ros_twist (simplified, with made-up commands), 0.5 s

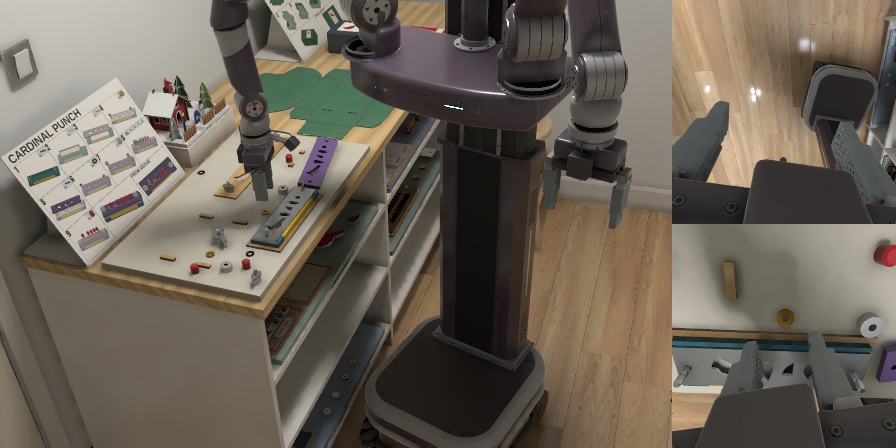R 284 -353 85, 0 1 -100, -88 -47 0, 43. L 364 424 340, 0 0 -100, 0 -100 0, 94. Base. Camera 1393 782 1048, -63 -53 -56, -60 80 -7

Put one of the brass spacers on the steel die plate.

right_twist: {linear: {x: 0.000, y: -0.006, z: -0.035}, angular: {x: 0.00, y: -0.01, z: -0.14}}
right_gripper: {position: 0.043}
left_twist: {linear: {x: 0.000, y: -0.001, z: 0.000}, angular: {x: 0.00, y: 0.00, z: 0.00}}
left_gripper: {position: 0.094}
cmd_vel: {linear: {x: 0.000, y: 0.000}, angular: {z: 0.000}}
